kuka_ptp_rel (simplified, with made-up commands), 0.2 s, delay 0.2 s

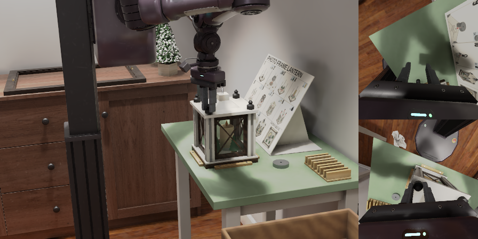R joints 100 35 -112 137 -73 -6 162, 286 -116 202, 0 0 -100, -46 89 0, 24. L joints 99 53 -126 120 -62 -9 -145, 370 227 133, 0 0 -100, 89 -46 0, 38. Torso joints 812. Base. Camera -124 -1646 682, 19 93 -31, 98 -21 -4

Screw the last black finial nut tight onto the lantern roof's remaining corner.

R: PTP_REL {A1 0.01, A2 0.17, A3 -0.12, A4 -0.03, A5 0.14, A6 -0.03, A7 -2.79}
R: GRIP(38.9)
